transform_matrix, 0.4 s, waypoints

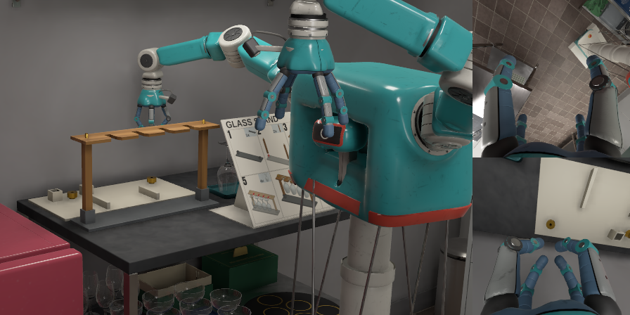R 247 -805 177, -1 0 -100, 93 -36 -1, 27, tips 0 -24 121, 17 0 119, 0 17 119, -16 0 120. L 436 398 436, 0 0 -100, 0 -100 0, 126, tips 0 73 123, 73 0 123, 0 -73 123, -73 0 123. Base. Camera 1047 1418 656, -43 -87 -23, -90 43 3
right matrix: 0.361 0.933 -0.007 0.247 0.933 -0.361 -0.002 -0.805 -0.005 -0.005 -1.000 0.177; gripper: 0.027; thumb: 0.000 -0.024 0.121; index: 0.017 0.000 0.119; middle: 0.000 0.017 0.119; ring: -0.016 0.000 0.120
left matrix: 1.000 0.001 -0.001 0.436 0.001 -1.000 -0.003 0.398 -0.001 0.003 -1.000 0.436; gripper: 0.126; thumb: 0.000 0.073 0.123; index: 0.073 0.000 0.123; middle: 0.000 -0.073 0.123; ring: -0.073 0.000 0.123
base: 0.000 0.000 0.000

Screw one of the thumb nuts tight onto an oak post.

right matrix: 0.359 0.933 -0.002 0.245 0.933 -0.359 0.001 -0.810 0.000 -0.003 -1.000 0.066; gripper: 0.040; thumb: 0.000 -0.027 0.123; index: 0.027 0.000 0.123; middle: 0.000 0.027 0.123; ring: -0.027 0.000 0.123
